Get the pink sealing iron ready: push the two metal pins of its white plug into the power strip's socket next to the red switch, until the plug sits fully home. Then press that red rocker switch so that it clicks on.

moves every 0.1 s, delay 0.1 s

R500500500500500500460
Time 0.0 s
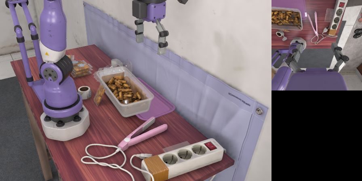C531 R512567412500600500554500416082

R502507497500502500460
R505518493500506501460
R506529489500510501500
R506537485500512501500
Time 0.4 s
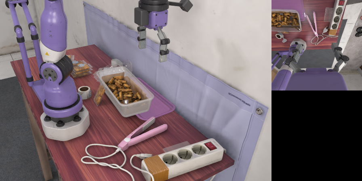C531 R513572409499600500548501412081

R504542483500514501460
R501543483500515501466
R496543484499515502500
R493542484498516502500
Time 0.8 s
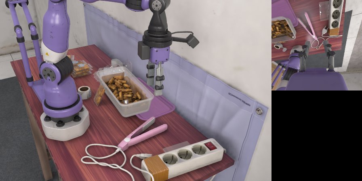C531 R514591402497600501528502404042

R489542484498517502500
R485541484497516502500
R481539484496516503500
R478537485496517503500
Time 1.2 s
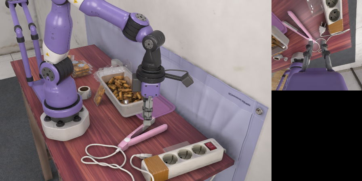C531 R509610395493600499503499400023

R478531488496514503500
R482523491496510502500
R489513495497506502500
R496504499
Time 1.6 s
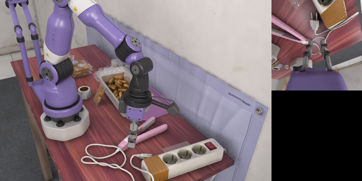C531 R500623390489599496484494401023

R499500500500501500500
hold
R500500500
R500507500
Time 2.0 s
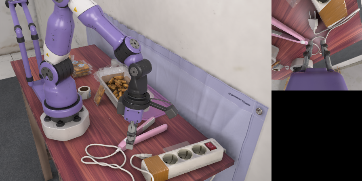C531 R499623390489599495483493402023

R500517501
R500522501
R500523500
R499519500
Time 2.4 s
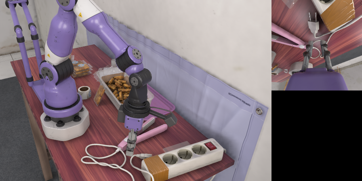C531 R499631390488599495483493402023

R500513500
R500507500
hold
R500500500
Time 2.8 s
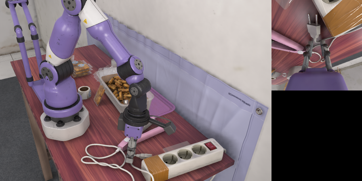C531 R499636390488599495483493402023

R500500500500500500477
hold
hold
hold
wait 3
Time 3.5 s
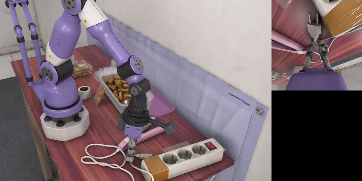C531 R499636390488599495483493402003

hold
hold
hold
R500488500498496500500
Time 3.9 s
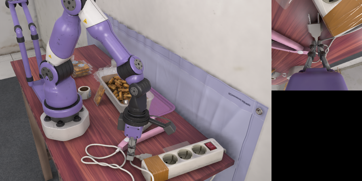C531 R499636390488599495483493402003

R502475499495492500500
R508469497493488500500
R514468495491484501500
R520472493488479502500
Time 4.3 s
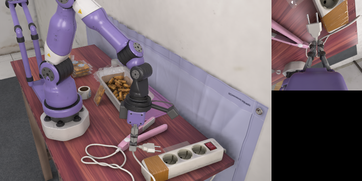C531 R501625389490598485497485401003

R524477492485475503500
R528480491483474504500
R531483491483474505500
R533487491483474506500
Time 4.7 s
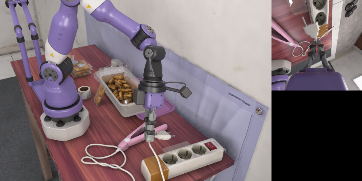C531 R513615385495592460534464413003

R534489491482475506500
R534491492482476507500
R533494493481476509500
R531497494480477510500
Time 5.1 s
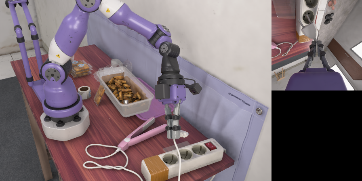C531 R528610382504578437567451444003

R530499495480478510500
R527502497480479511500
R523504500480481512500
R516505501483485510500
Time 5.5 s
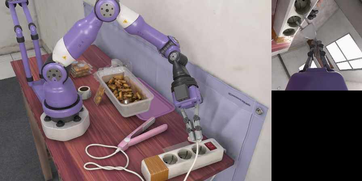C531 R540610380516557420588454485003

R510504502488490506500
R505503501493495503500
hold
R500500500
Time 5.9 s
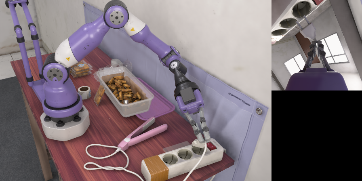C531 R544612380522545414592461503003

hold
hold
hold
hold
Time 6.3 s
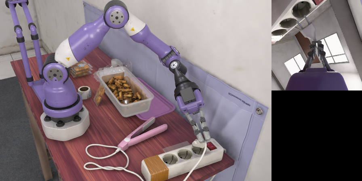C531 R544612380522545414592461503003

hold
R498503501501503491500
R496507503502507484500
R497511505501506487500
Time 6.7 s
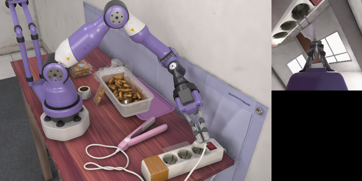C531 R543613381523544413588453500003

R499513505501503493500
R501512505
R501509506
R501503509501500500500
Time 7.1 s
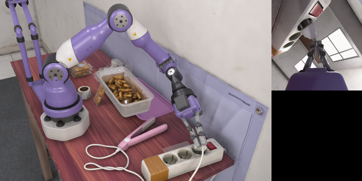C531 R543618383523543413583445495003

R502499511504500500500
R503497512508500501500
R503498511513500502500
R502501508520500503500
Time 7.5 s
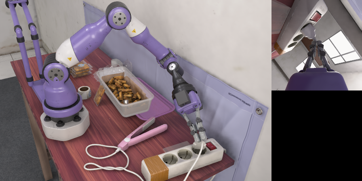C531 R544617388523550417583446490003

R502502505526500503500
R501503503529498504500
R501503502531497504500
R501503502531496503500
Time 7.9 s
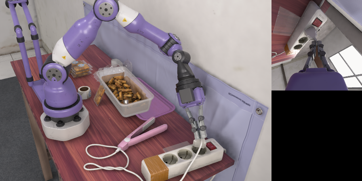C531 R545618390521579443586457472003

R501504501528496503500
R500504501522496502500
R500503501517497501500
R500503500512498501500
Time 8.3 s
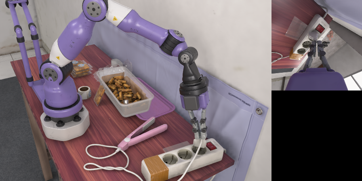C531 R545618390520595477589472464003

R500504499508498501500
R500504499506498500500
R500503499505499500500
hold
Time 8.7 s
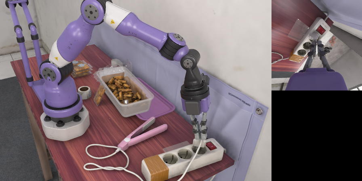C531 R545618390521597489590477463003

hold
R500503499499500500500
R499502498497501501500
R499500495494504503500
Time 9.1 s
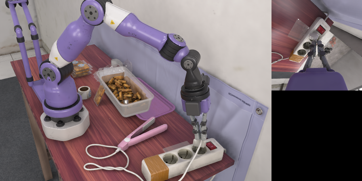C531 R545618390520597489590477463003

R498497491490507506500
R497496491485511509500
R498496493481514511500
R499497497482514511500
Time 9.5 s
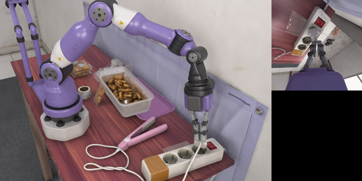C531 R544617386507595470587479455003

R498498500486511508500
R498499501492506505500
hold
R500501500
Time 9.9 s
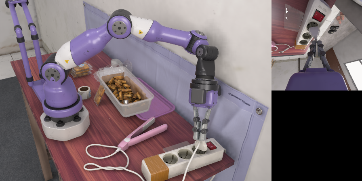C531 R543616386493589455583480447003

hold
hold
hold
R500500499501498501500
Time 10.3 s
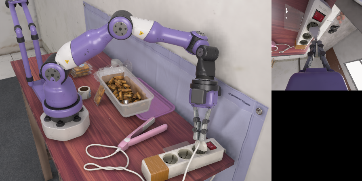C531 R543616386492589455583480447003

R500501499502495502500
R500502499502494503500
R500501498501495503500
R499502499
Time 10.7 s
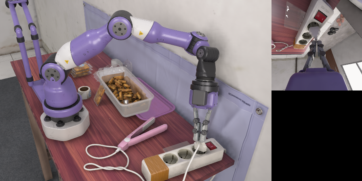C531 R543616386492590457587485453003

R500503500
R500503500
R500503500
hold
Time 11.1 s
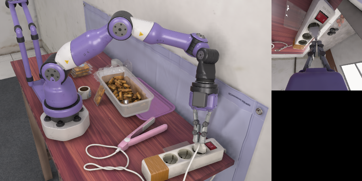C531 R543618386492590456587485454003

hold
hold
R502501503504500498500
R503502505507500497500
R502503504505500498500
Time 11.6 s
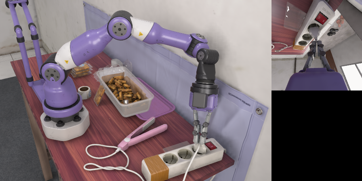C531 R544618386493591459587485453003

R500504501502500499515
hold
R500502500
hold
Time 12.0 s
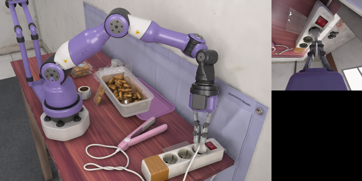C531 R544619387495593463587486453007

R501500500502500499500
R502500501512499497500
R502500502522498494500
R501500503525498494500
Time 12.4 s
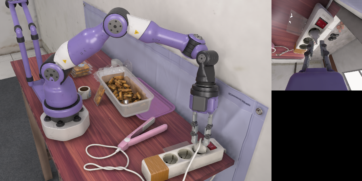C531 R545620387497595470587488452018

R501500503523499495500
R500500501514499496500
hold
hold
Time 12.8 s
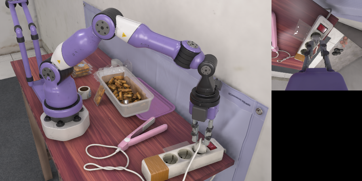C531 R545620388505600500587495451018

hold
R500500500500500500482
hold
hold
hold
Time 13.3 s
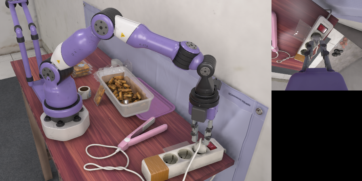C531 R545620388506600501587495452017

hold
hold
R501502500500500501500
R501504501499500502500
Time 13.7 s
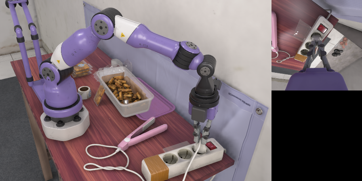C531 R545620388506600501587495452007

R501507501
R501509500499500501500
R500509500
R500510500500500501500
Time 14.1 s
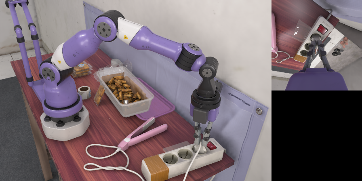C531 R546621388504600499587496452007

R499512501
R499513501
R499512501
R500511500
